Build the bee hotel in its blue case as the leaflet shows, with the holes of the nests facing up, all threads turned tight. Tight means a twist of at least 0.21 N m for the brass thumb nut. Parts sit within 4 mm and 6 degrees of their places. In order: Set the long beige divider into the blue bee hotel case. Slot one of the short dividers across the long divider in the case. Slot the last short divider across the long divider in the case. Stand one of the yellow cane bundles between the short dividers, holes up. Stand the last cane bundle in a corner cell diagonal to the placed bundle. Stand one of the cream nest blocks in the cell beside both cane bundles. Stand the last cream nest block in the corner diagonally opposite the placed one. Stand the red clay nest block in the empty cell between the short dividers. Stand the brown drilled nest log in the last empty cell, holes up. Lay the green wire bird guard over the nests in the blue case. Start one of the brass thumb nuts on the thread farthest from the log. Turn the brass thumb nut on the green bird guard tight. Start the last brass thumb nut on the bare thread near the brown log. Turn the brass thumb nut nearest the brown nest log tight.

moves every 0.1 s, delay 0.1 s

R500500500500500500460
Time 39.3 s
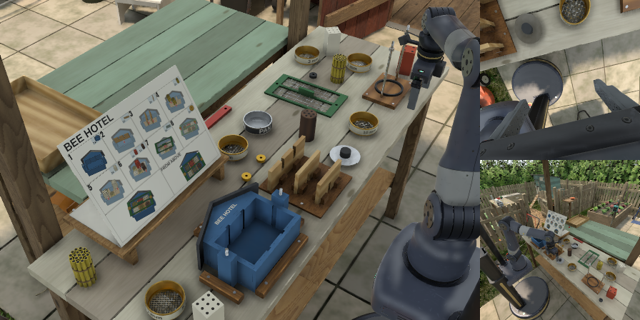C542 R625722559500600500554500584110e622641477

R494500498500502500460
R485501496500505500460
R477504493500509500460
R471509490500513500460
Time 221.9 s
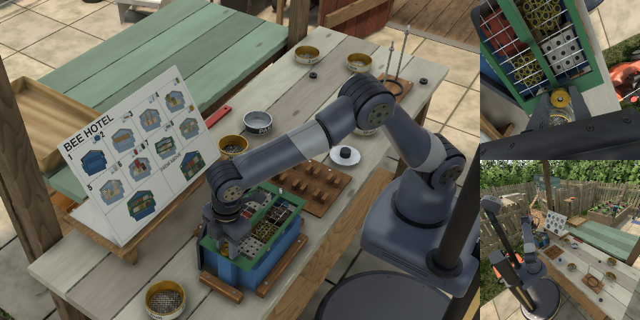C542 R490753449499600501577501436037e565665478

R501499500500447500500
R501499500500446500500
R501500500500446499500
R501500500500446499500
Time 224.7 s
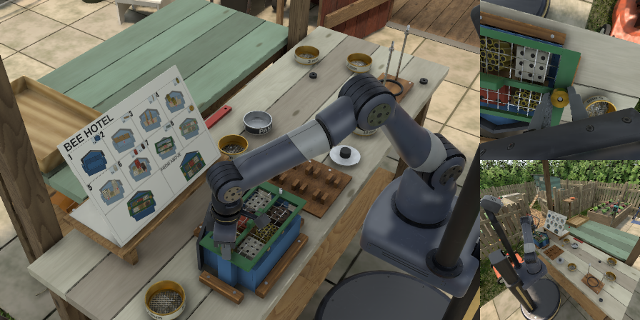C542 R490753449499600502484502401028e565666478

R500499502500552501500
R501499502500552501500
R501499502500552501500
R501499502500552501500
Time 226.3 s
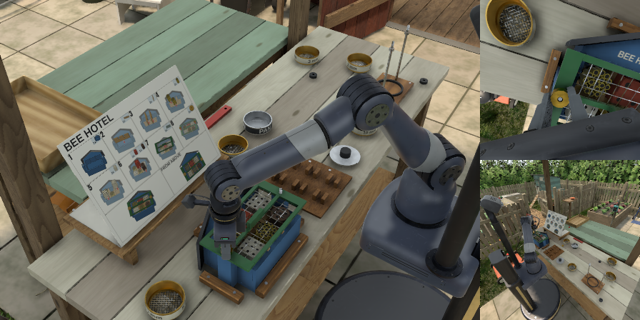C542 R490753449500600500511500599027e564666478

R502499501500550501500
R502499501500539501500
R502499501500527500500
R502499501500522500500
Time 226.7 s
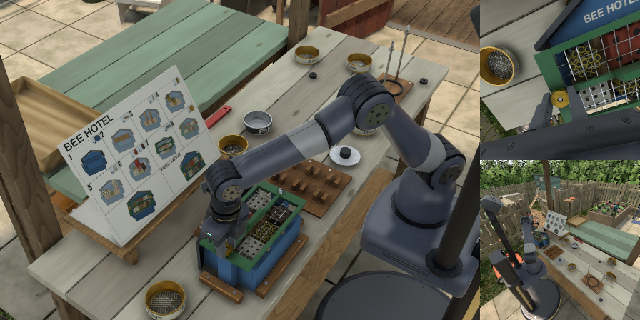C542 R490753449500600501569500573027e565666479

R502499501500521501500
R502499501500521501500
R502499500500521500500
R502499500500521500500
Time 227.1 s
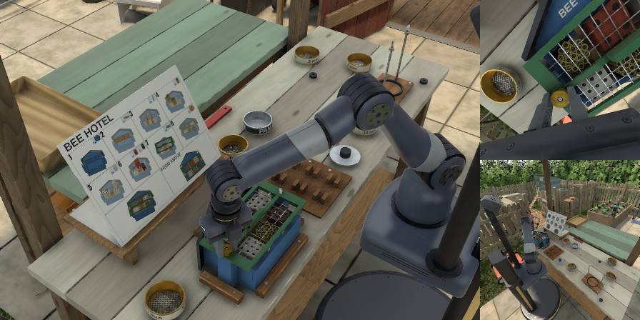C542 R490754449500600501588500548027e565666478

R502499500500521501500
R502499500500521501500
R502499500500521501500
R501499500500521501500
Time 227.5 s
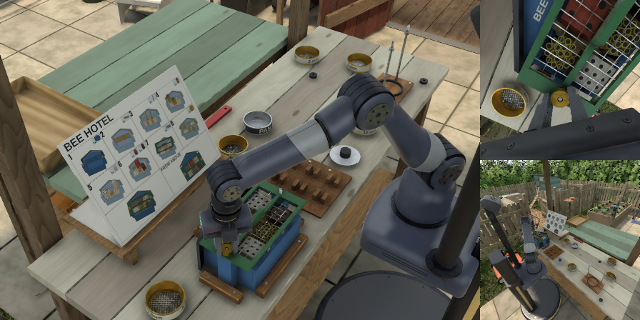C542 R490754449500600501598500518027e565666478

R501499500500520501500
R501499500500521501500
R501499500500496500500
hold
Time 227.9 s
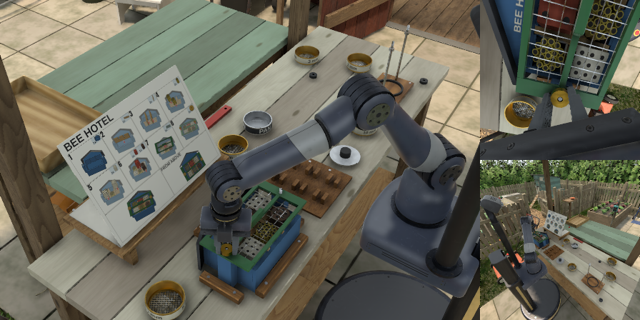C542 R490754449500600501600501492027e565666478

hold
hold
hold
R501499500500507500500
R501499500500514500500
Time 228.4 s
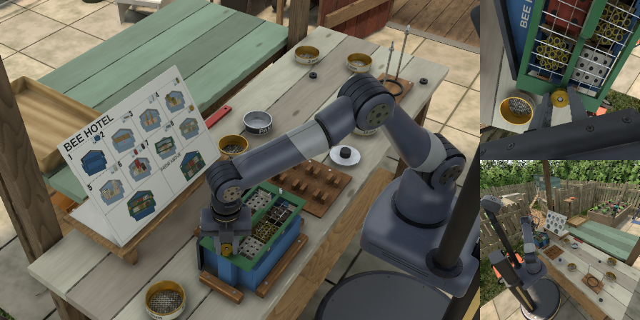C542 R490754449500600501600500502027e565666478

R501499500500511500500
hold
hold
R501499500499502500514
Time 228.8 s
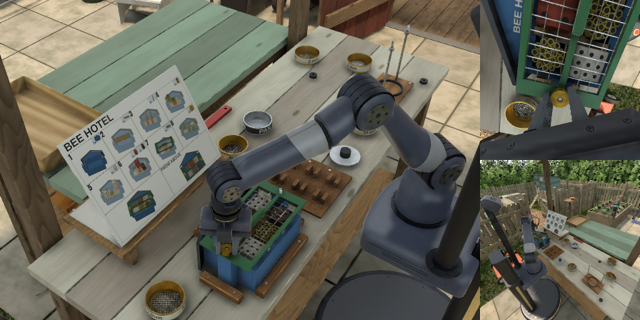C542 R490754449500600502600500490027e564666478

hold
hold
hold
R501498501
